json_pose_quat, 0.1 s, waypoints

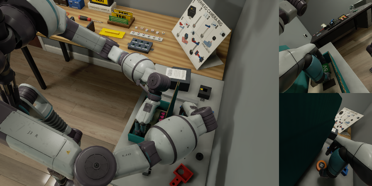R 713 151 76, -20 -2 -98, -10 100 0, 39, tips 21 17 153, 21 99 154, 9 54 93. L 534 74 43, -5 -18 -98, 8 98 -18, 21, tips 22 -28 153, 23 -83 155, 9 -56 79. Base. Camera 675 -461 1008, -17 61 -78, 96 27 0
{"right": {"position": [0.713, 0.151, 0.076], "rotation": [0.100, 0.049, -0.994, 0.004], "gripper": 0.039, "thumb": [0.021, 0.017, 0.153], "index": [0.021, 0.099, 0.154], "middle": [0.009, 0.054, 0.093]}, "left": {"position": [0.534, 0.074, 0.043], "rotation": [0.022, -0.044, -0.995, 0.091], "gripper": 0.021, "thumb": [0.022, -0.028, 0.153], "index": [0.023, -0.083, 0.155], "middle": [0.009, -0.056, 0.079]}, "base": [0.000, 0.000, 0.000]}

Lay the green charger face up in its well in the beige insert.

{"right": {"position": [0.713, 0.151, 0.077], "rotation": [0.103, 0.045, -0.994, 0.004], "thumb": [0.021, 0.016, 0.153], "middle": [0.009, 0.054, 0.092]}, "left": {"position": [0.534, 0.074, 0.042], "rotation": [0.022, -0.045, -0.994, 0.093], "gripper": 0.023, "thumb": [0.022, -0.027, 0.153], "index": [0.023, -0.085, 0.155], "middle": [0.009, -0.055, 0.079]}}
